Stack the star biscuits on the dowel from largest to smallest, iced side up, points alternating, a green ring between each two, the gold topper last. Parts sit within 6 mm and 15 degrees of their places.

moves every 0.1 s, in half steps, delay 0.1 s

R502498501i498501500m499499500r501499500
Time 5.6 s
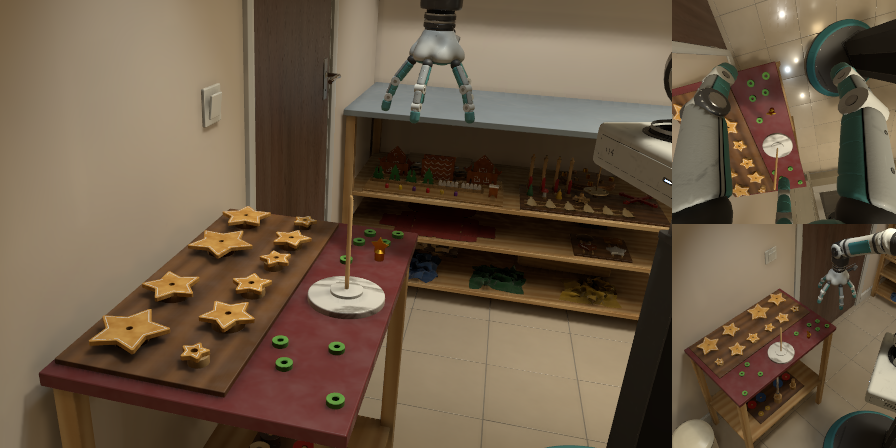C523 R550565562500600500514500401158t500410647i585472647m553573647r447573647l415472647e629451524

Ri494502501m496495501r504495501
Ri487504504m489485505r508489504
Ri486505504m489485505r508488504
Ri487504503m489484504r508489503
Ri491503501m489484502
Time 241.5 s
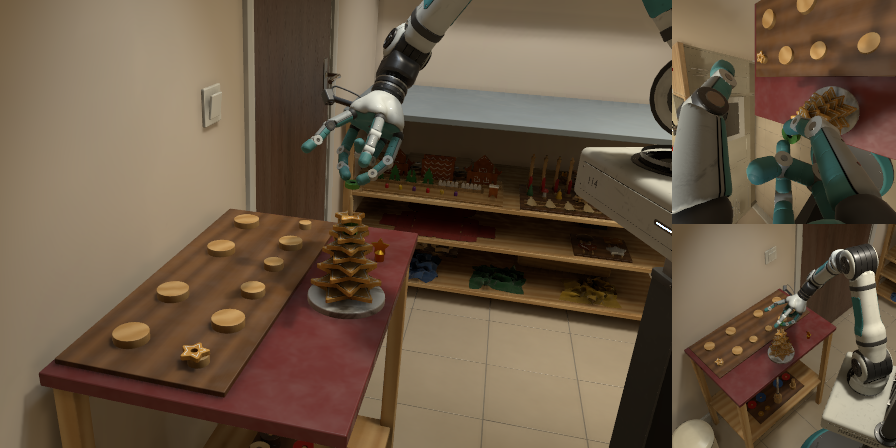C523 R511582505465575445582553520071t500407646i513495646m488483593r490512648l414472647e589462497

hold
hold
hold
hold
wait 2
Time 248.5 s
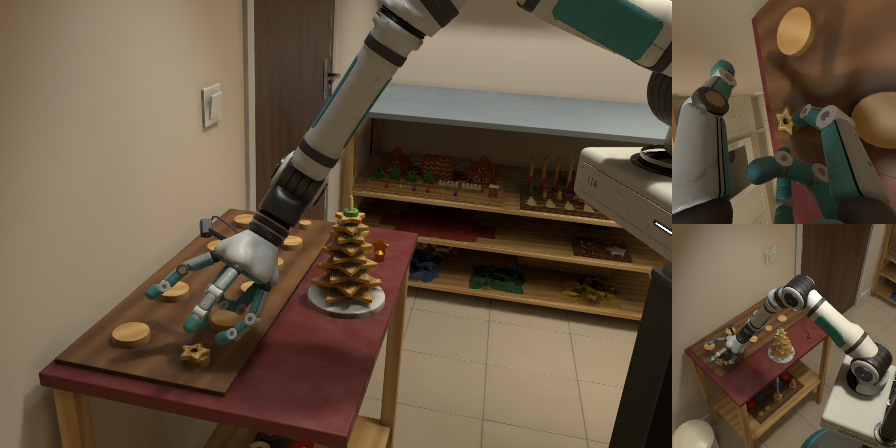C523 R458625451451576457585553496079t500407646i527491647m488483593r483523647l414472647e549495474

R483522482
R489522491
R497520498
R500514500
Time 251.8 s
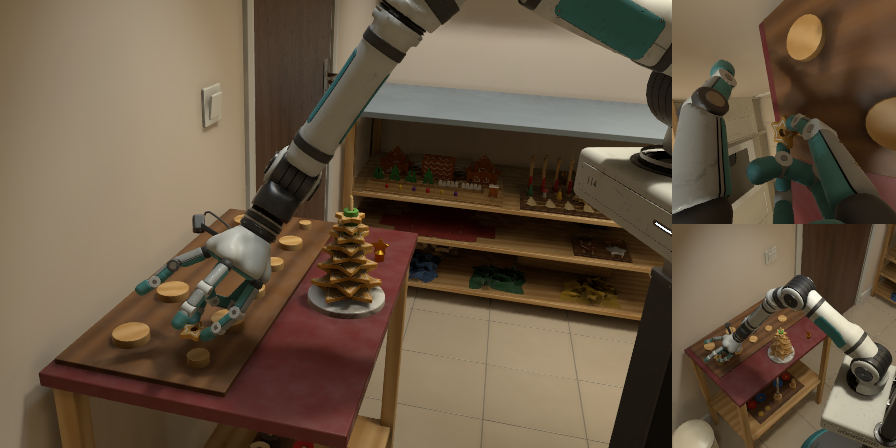C523 R456621449450576458585553494074t500407646i517494651m488483593r487516652l414472647e550494472

R534448533500510500500
R547446543500510500500
R556446553500510500500
R562446559500508500500
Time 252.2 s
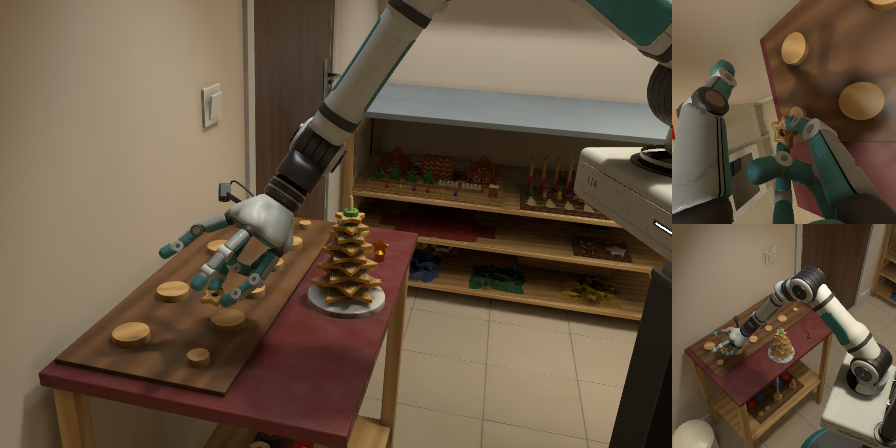C523 R464610457446575462584553487074t500407646i517494651m488483593r487516652l414472647e558482474

R565450563500508500500
R566452564500508500500
R568454565501506498500
R568454565499506497500
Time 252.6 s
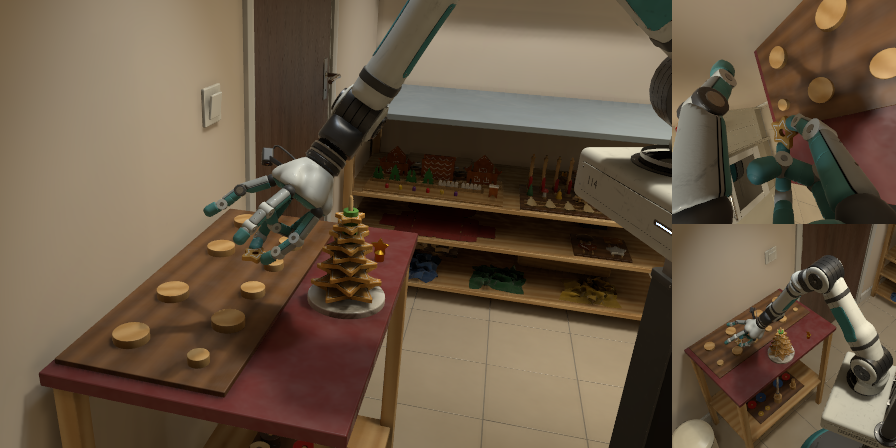C523 R480598473444575466582554482074t500407646i517494651m488483593r487516652l414472647e573467480

R568454565498508499500
R570456566500510500500
R570458566501510498500
R570462566501510498500
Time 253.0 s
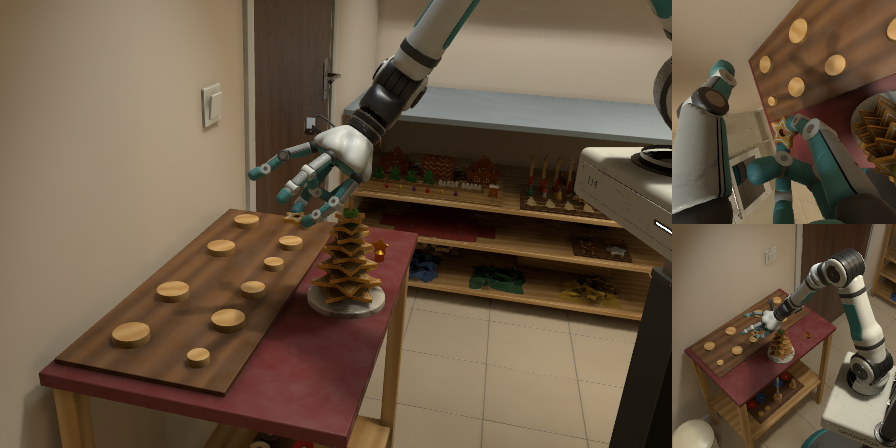C523 R493589485442575469581553476074t500407646i517494651m488483593r487516652l414472647e584461483

R568472565500510500500
R566482561500508500500
R556490553500506500500
R545496542501504498500
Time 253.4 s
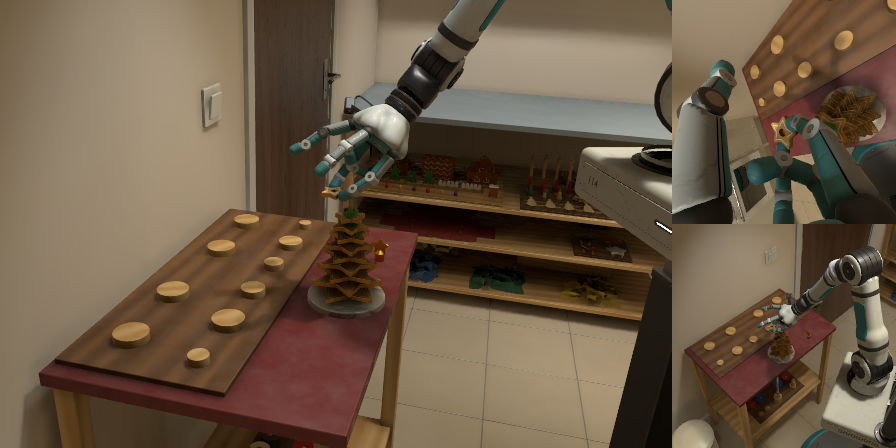C523 R508584500439575474579554471074t500407646i517494651m488483593r487516652l414472647e597455486

R532502529
R519502519500502500500
R511500509
hold
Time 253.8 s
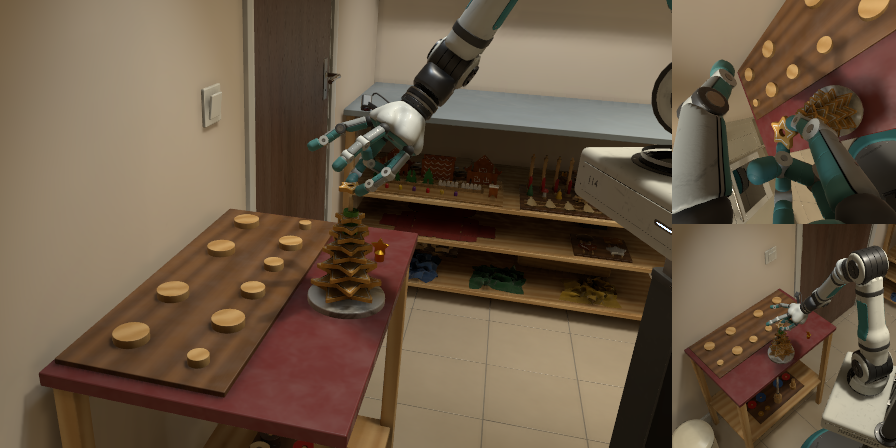C523 R512584505439575475579553469074t500407646i517494651m488483593r487516652l414472647e599454487

hold
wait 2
R500506500
R500514500500502500500
R502516501
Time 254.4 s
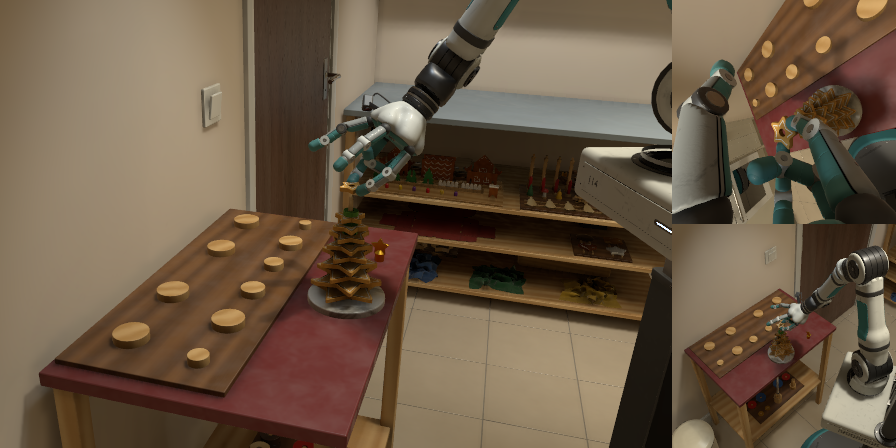C523 R513585505439575475579553469074t500407646i517494651m488483593r487516652l414472647e599454487

R503512499
R503510499
R503512499
R502518501
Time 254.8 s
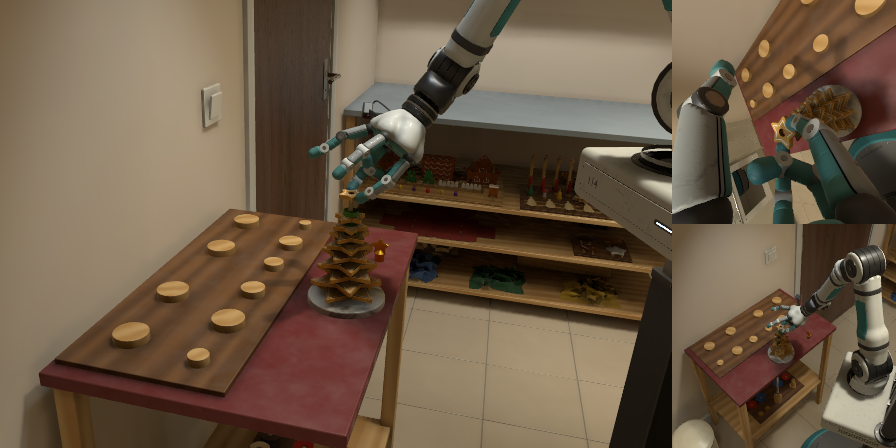C523 R513588505439575475579553469074t500407646i517494651m488483593r487516652l414472647e597455489

R502522501
R500518500
R500514500
hold
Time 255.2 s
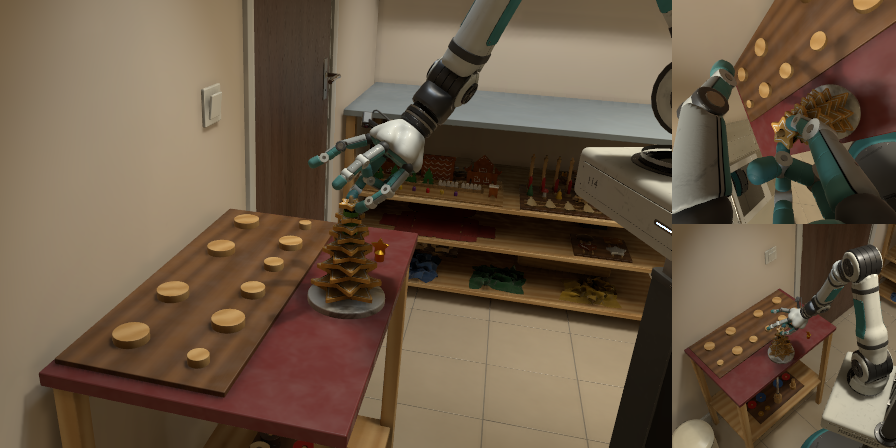C523 R513592505439575475579553469074t500407646i517494651m488483593r487516652l414472647e594457491

R503500499
hold
hold
Ri508498500r497505500
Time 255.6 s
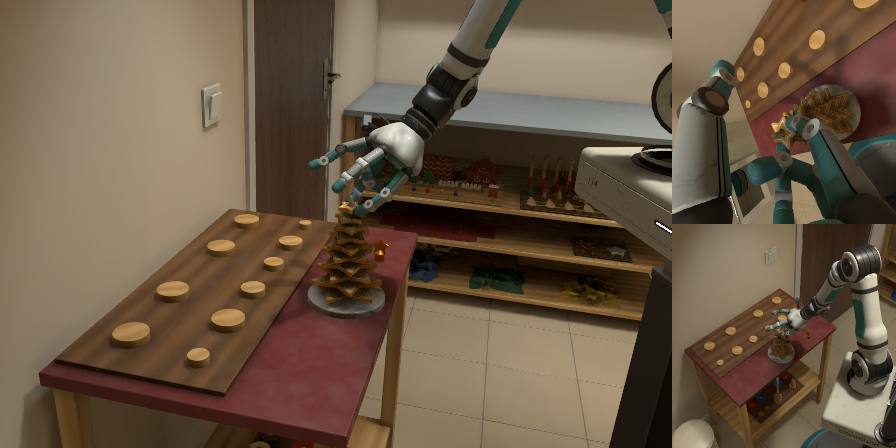C523 R513593505439575475579553469074t500407646i517494651m488483593r487516652l414472647e593458491

Rr496507500
hold
Ri507498499r496507499
Ri507498499r496506499
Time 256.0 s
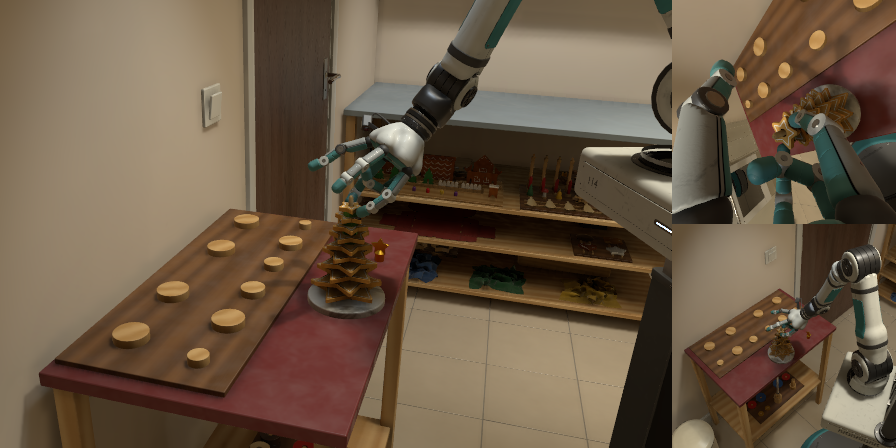C523 R513593505439575475579553469078t500407646i523492651m488483593r484521652l414472647e593458491

Ri507498499
Ri504499498r498502498
Ri501500498r500500498
Ri499500497r501499497
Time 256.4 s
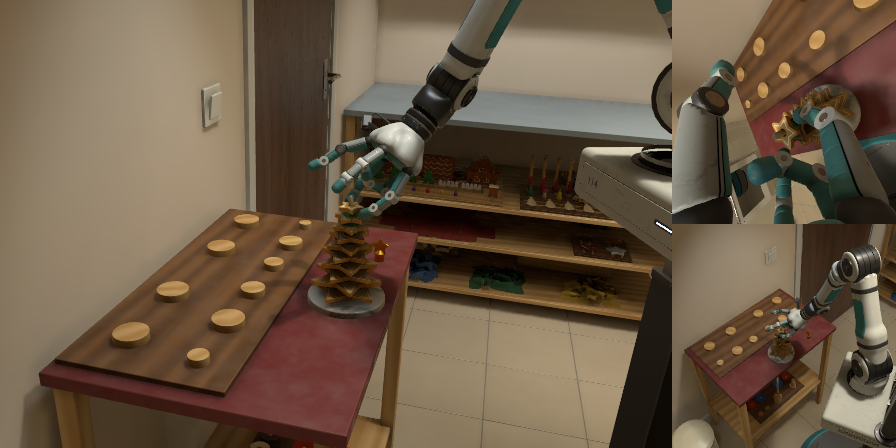C523 R513593505439575475579553469082t500407646i530490649m488483593r481526650l414472647e593458491

Rr501499497
Rr501499498
hold
R502496501
R502486501
R503474502500502500500
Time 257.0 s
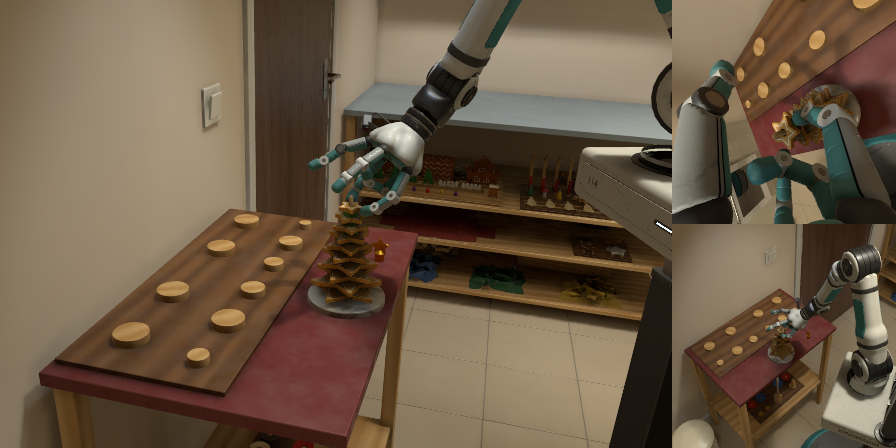C523 R512592505439575475579553469080t500407646i529490646m488483593r482525647l414472647e594457491

R512466507500504500500
R523464516500508500500
R536470529500514500500
R548480541500520500500
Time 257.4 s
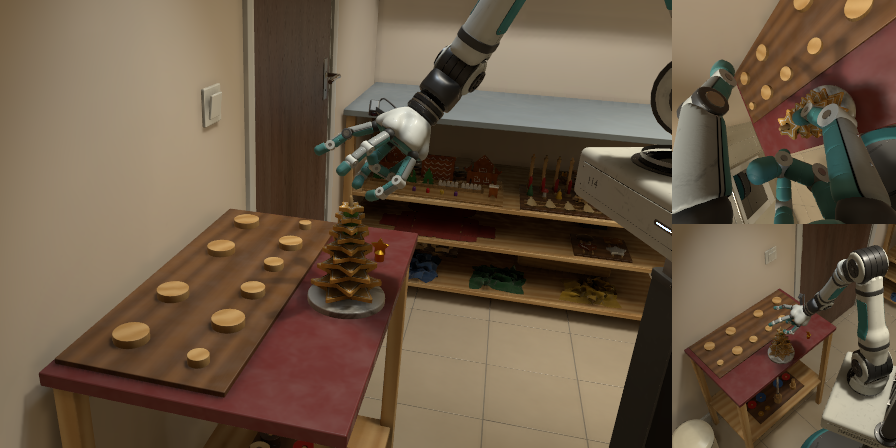C523 R516586507438575478577553465080t500407646i529490646m488483593r482525647l414472647e599454488

R551500550500522500500
R552520557500522500500
R549540562500524500500
R543554564500526500500
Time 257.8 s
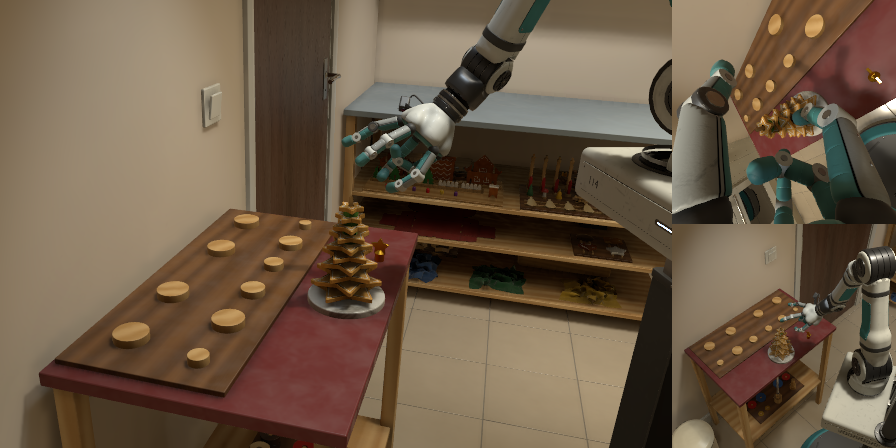C523 R526587519435575488570553453080t500407646i529490646m488483593r482525647l414472647e605453489

R540564562501528498500
R537568558501530498500
R531574552501528498500
R524580545502522501500
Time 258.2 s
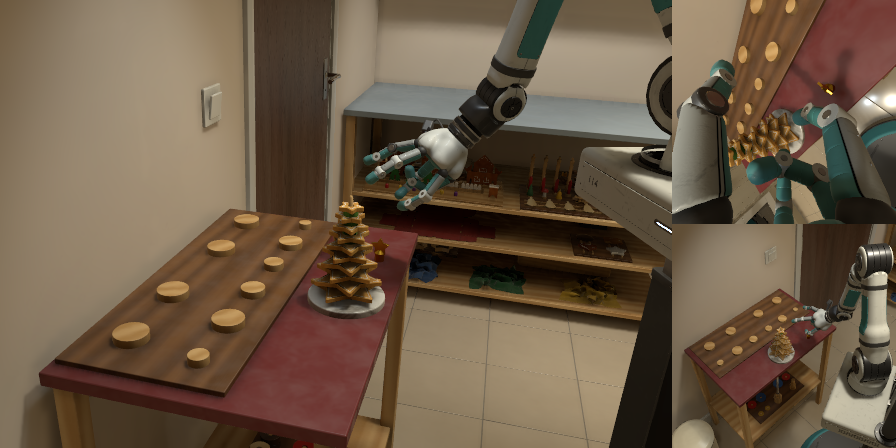C523 R535602532434575502559553439080t500407646i529490646m488483593r482525647l414472647e600458501

R516580538502516501500
R512574533501510498500
R508560526501506498500
R505548519
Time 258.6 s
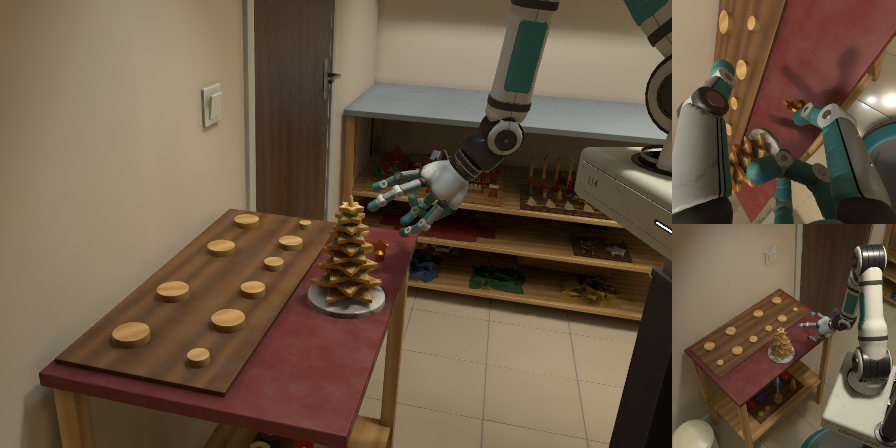C523 R538619541435576508553553433080t500407646i529490646m488483593r482525647l414472647e593470516

R504532512502504501500
R503518507
R502506501
hold
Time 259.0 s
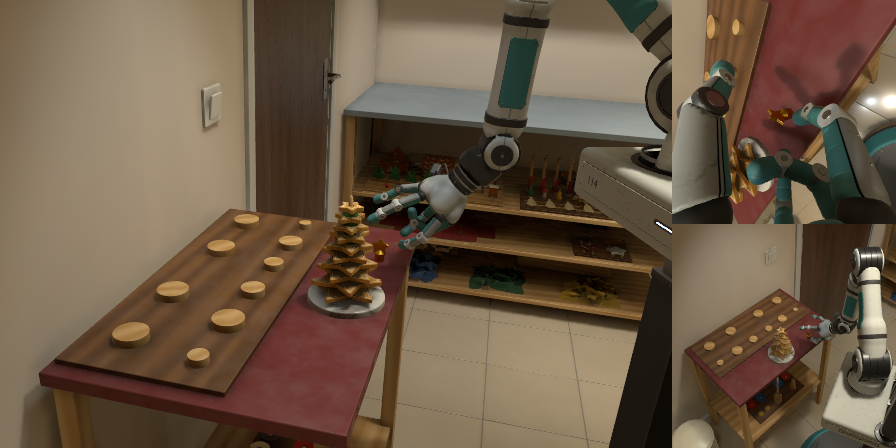C523 R538625544435575510551553432080t500407646i529490646m488483593r482525647l414472647e590477522

hold
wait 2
R500498496
hold
hold
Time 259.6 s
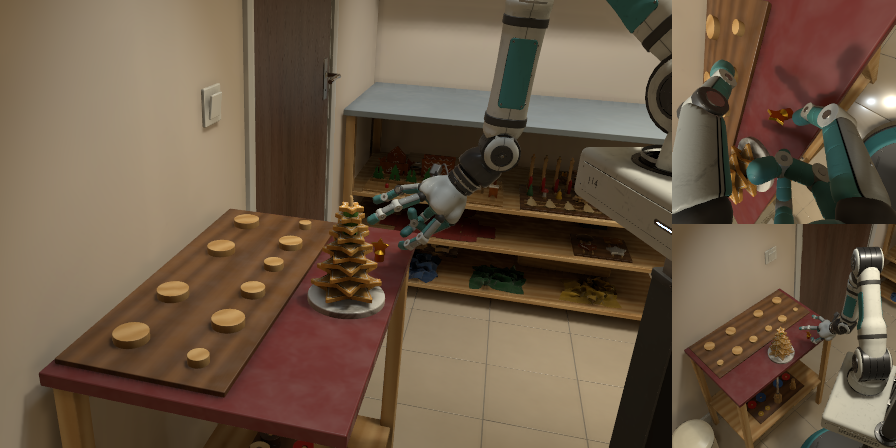C523 R538625543435575511551553432080t500407646i529490646m488483593r482525647l414472647e589478522

hold
Ri496501500r502497500
hold
Rr502497500
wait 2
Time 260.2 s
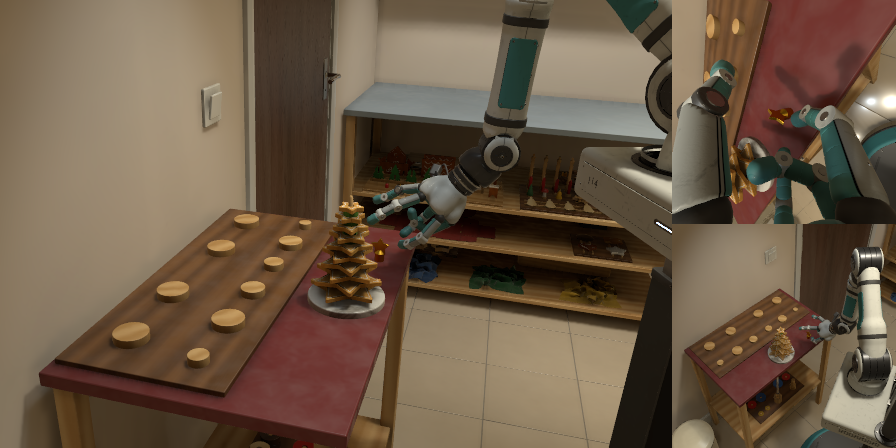C523 R538625543435575510551553432078t500407646i525491646m488483593r484522647l414472647e589477522

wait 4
R486508503500496500500
R471518506500494500500
R464524506500496500500
R465522504500498500500
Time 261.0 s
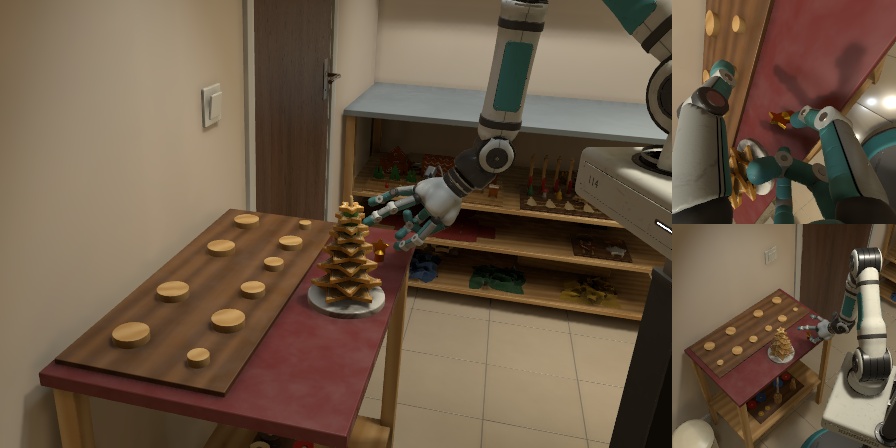C523 R534628544435575509553553434078t500407646i525492646m488483593r484522646l414472647e586481523

R472516504500498500500
R482512503
hold
R499500497
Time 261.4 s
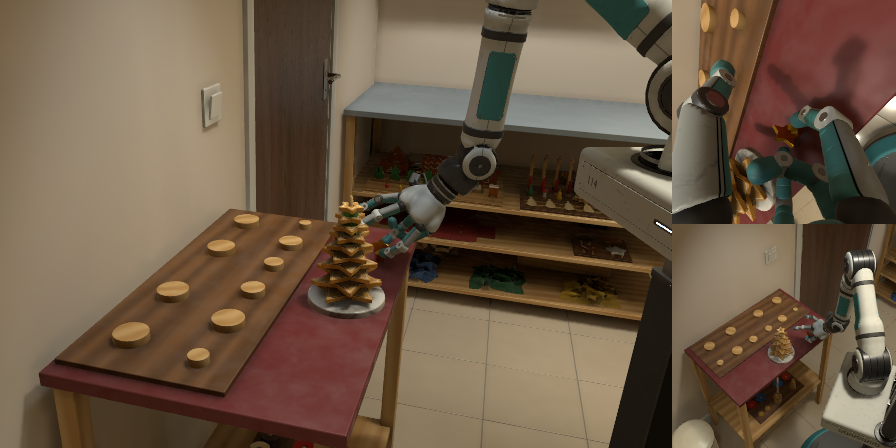C523 R529631545435576508554553434078t500407646i525491646m488483593r484522646l414472647e583484524

hold
hold
Ri493503500r505494500
hold
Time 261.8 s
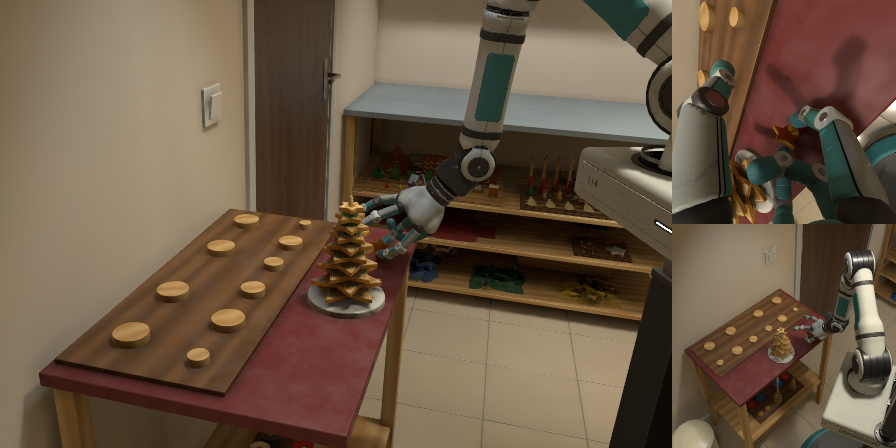C523 R528631545435575508554553434078t500407646i525492646m488483593r484522647l414472647e582484524

Ri493503500r505494500
Ri493502500r504494500
Ri492502500r504493500
Ri492502499r505493499
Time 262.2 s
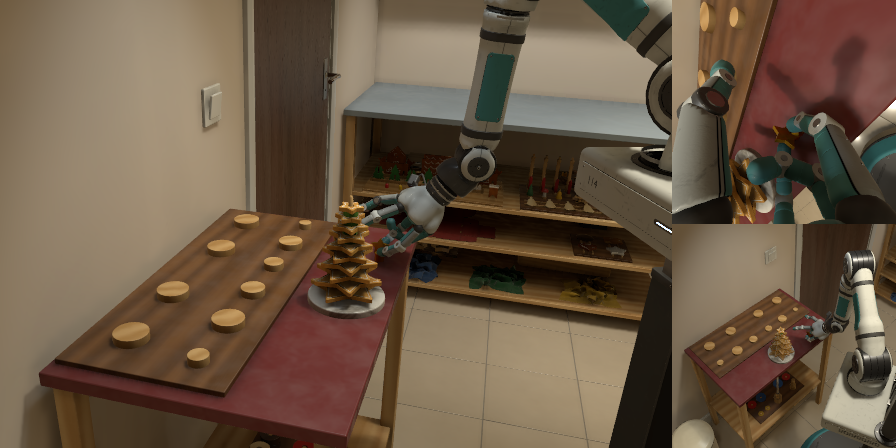C523 R528631545435575508554553434071t500407646i516495647m488483593r490514647l414472647e582484524

Ri490503497r506492497
Ri489504496r507491496
hold
Ri489504494r507490494
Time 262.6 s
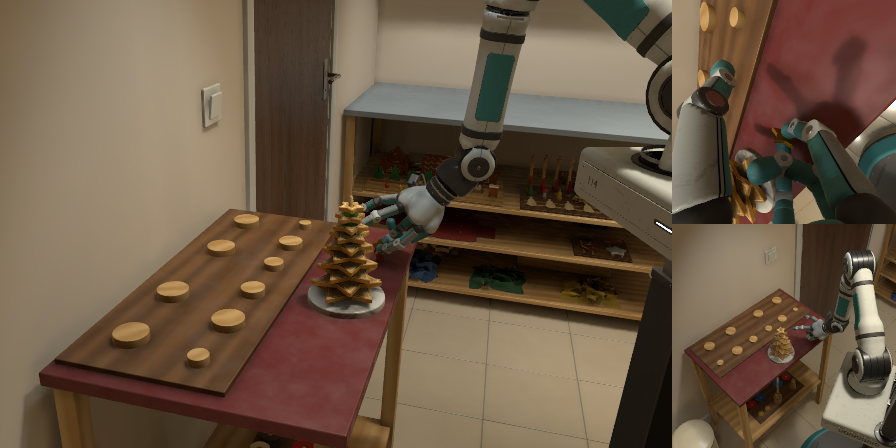C523 R528631545435575508554553434066t500407646i508497646m488483593r494507646l414472647e582484524

Ri487506492r509489493
Ri486508490r510489491
Ri486510489r512489489
R500490500i487511489r514490489
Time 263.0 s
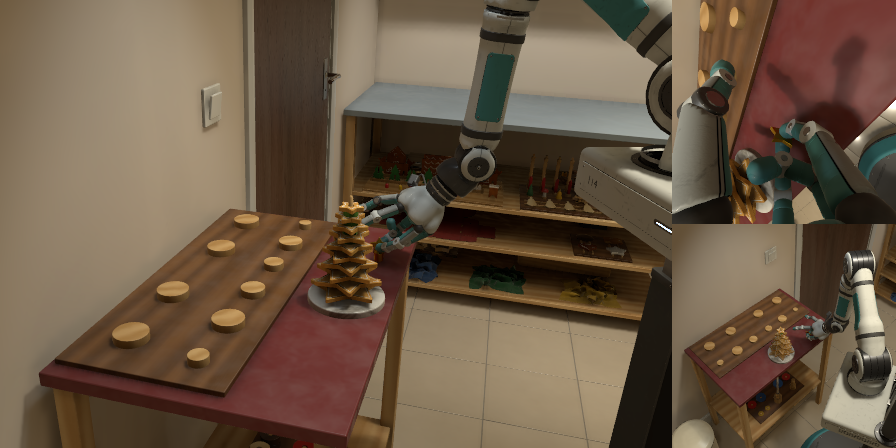C523 R528631545435575508554553434065t500407646i507496646m488483593r494505646l414472647e582484524

R501480498i487513489r515491489
R500468496
R501462494
R500472496
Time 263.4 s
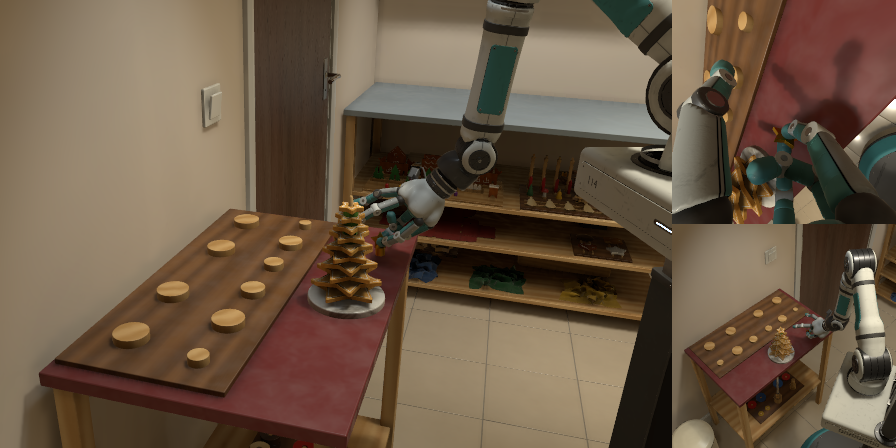C523 R528626544435575508554553434066t500407646i508498646m488483593r496508646l414472647e585479521

hold
hold
hold
hold
R501492498500496500500
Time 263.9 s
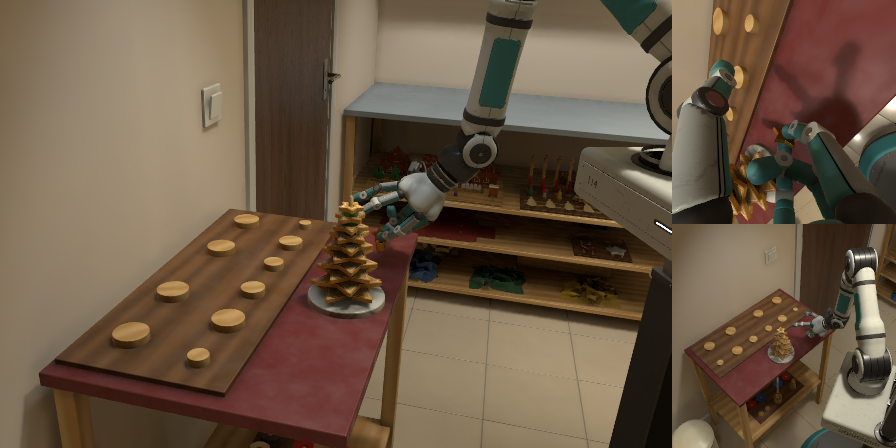C523 R528625544435576508554553434066t500407646i508499646m488483593r496508646l414472647e585478520

R501486498500490500500
R501478498500486500500
R500472496500482500500
R499464495501474503500
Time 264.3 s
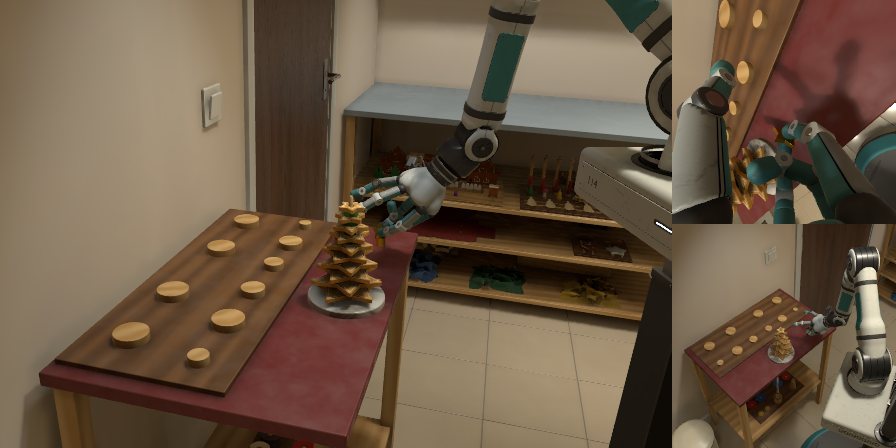C523 R528620544435576501560553440066t500407646i508499646m488483593r496508646l414472647e588476519

R497458493501470503500
R496452491499466502500
R495448485499464502500
R493446481500464500500
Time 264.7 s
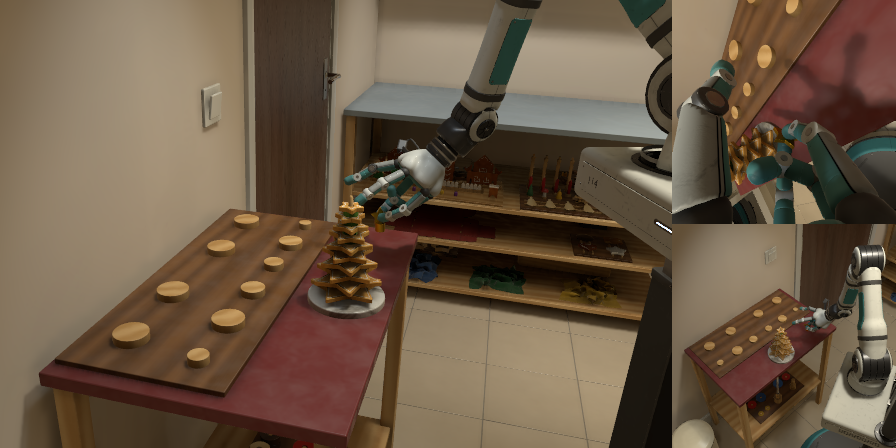C523 R527612542435575488570554454066t500407646i508499646m488483593r496508646l414472647e591472517

R491444476500464500500
R487444471497462501500
R487444468497462501500
R484446465499462502500
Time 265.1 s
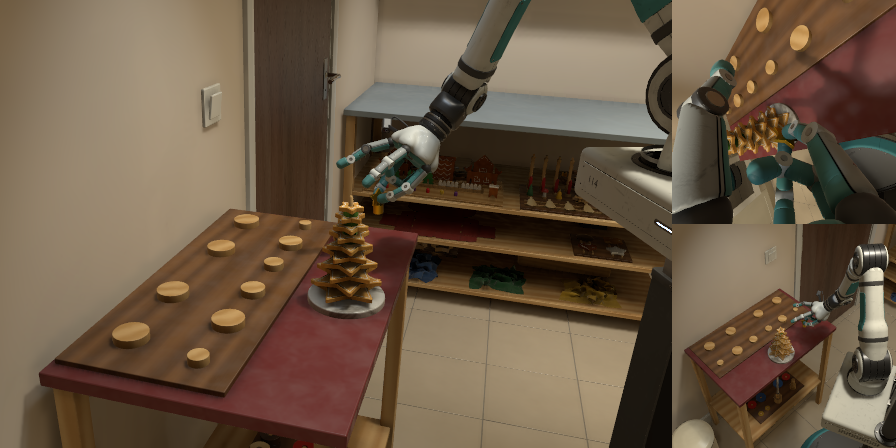C523 R524599535441574468581554477066t500407646i508499646m488483593r496508646l414472647e594466511

R482446461499462502500
R482450461499464502500
R482452461499464502500
R480456460497462501500
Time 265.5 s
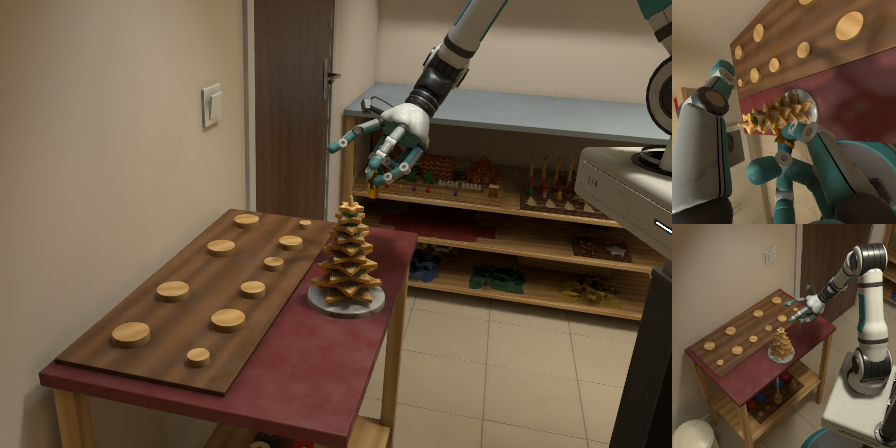C523 R521589527450574455583555497066t500407646i508499646m488483593r496508646l414472647e594464507

R480462460497462501500
R480468460497464501500
R480472460497464501500
R479478457499464502500
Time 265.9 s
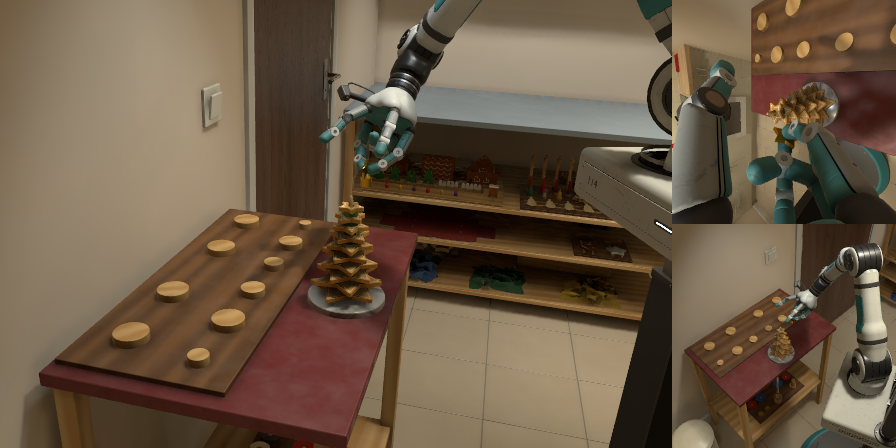C523 R517582518464573442581555520066t500407646i508499646m488483593r496508646l414472647e591464504

R478482451500466500500
R480488452500472500500
R481494458499476502500
R486498466497484501500
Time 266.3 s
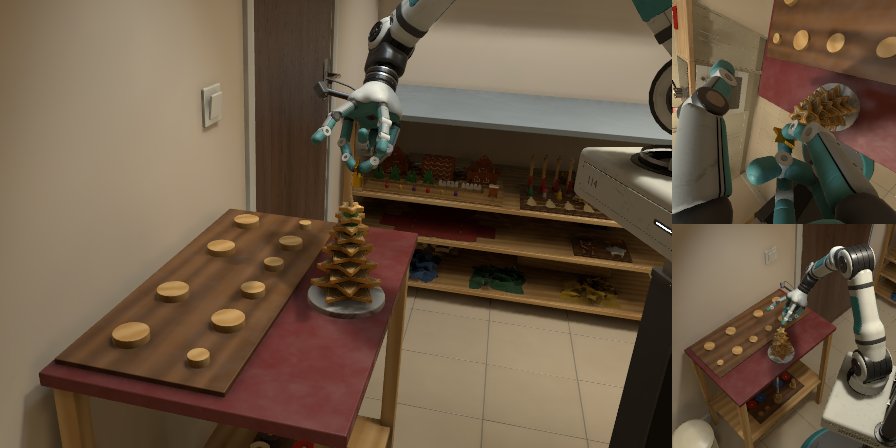C523 R512579507480573435573555540066t500407646i508499646m488483593r496508646l414472647e585466501

R490500475497490501500
R497500486
R500498496
hold
